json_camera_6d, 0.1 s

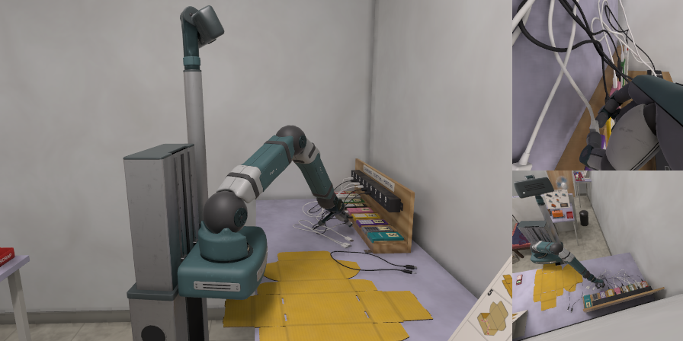R 404 229 1503, 71 67 21, -3 -27 96, 2, tips 18 34 106, 19 58 108, 6 45 63. Base. Camera 580, -3 -98 -20
{"arm": {"position": [0.404, 0.229, 1.503], "rotation": [-0.706, 0.688, 0.169, -0.033, -0.270, 0.962], "gripper": 0.002, "thumb": [0.018, 0.034, 0.106], "index": [0.019, 0.058, 0.108], "middle": [0.006, 0.045, 0.063]}, "base": [0.000, 0.000, 0.000]}

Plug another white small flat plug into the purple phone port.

{"arm": {"position": [0.415, 0.231, 1.504], "rotation": [-0.701, 0.690, 0.179, -0.023, -0.273, 0.962], "gripper": 0.000, "thumb": [0.019, 0.041, 0.103], "index": [0.020, 0.050, 0.104], "middle": [0.006, 0.045, 0.063]}, "base": [0.000, 0.000, 0.000]}
